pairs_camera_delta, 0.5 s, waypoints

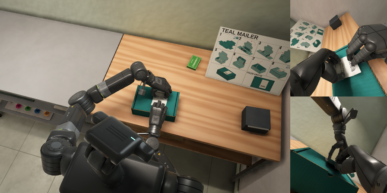R 63 45 1214, 21 -44 87, 9 -88 -46, 0, tips 16 40 124, 21 51 125, 5 51 124, -12 47 121, -27 49 110. L 81 -3 1247, 3 51 86, -100 -3 5, 40, tips 15 -19 124, 21 -74 125, 4 -74 125, -13 -75 122, -27 -76 109. Base. Camera 1969, -4 -48 -88

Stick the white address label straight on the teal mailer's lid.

R: position x=-1 y=+0 z=+0 grip=+1 thumb thumb_x=+1 thumb_y=+11 thumb_z=-4 index index_x=-1 index_y=-7 index_z=-3 middle middle_x=+0 middle_y=-5 middle_z=-3 ring ring_x=+1 ring_y=-2 ring_z=-1 little little_x=+0 little_y=+0 little_z=+0 | L: position x=-1 y=+5 z=+10 rotation rx=+0.0 ry=+0.0 rz=-0.1 grip=+1 thumb thumb_x=-1 thumb_y=-1 thumb_z=+1 index index_x=+0 index_y=+0 index_z=+0 middle middle_x=+0 middle_y=+0 middle_z=+0 ring ring_x=+0 ring_y=+0 ring_z=+0 little little_x=+0 little_y=+0 little_z=+0 | base forward=+0 left=+0 turn_left=+0.0
